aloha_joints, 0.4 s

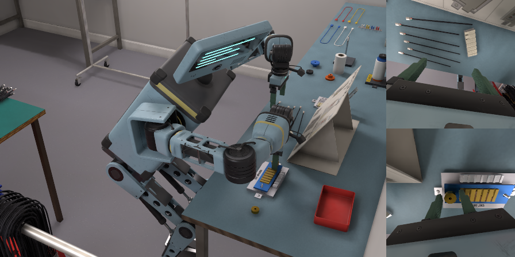R joints 132 23 -91 108 96 -90 78, 463 -52 39, -1 0 -100, 11 -99 0, 40. L joints 140 60 -79 129 -71 103 -115, 397 253 135, 1 0 -100, -12 -99 0, 110. Torso joints 257. Base. Camera 673 -1390 1091, -31 77 -56, 93 36 -2
[2.440, 1.049, -1.383, 2.246, -1.236, 1.794, -2.015, 1.00, 2.299, 0.402, -1.580, 1.878, 1.671, -1.570, 1.365, 0.37, 0.257, 0.000, 0.000, 0.000]

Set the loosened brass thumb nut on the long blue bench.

[2.441, 1.048, -1.383, 2.246, -1.235, 1.795, -2.013, 1.00, 2.293, 0.405, -1.575, 1.879, 1.667, -1.574, 1.531, 0.00, 0.257, 0.000, 0.000, 0.000]
